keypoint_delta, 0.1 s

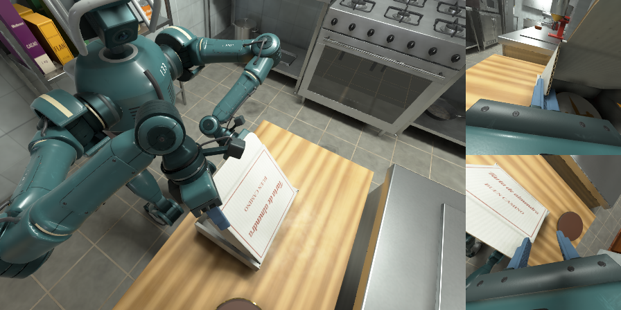R -8 405 150, 39 89 -23, 29 -35 -89, 52. L 127 537 346, 83 19 -53, -54 0 -84, 2. Base. Camera 1458, 4 82 58, 100 -5 0

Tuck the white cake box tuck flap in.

R532486532471508499509502509 L501500499497502496502502504 B500500500
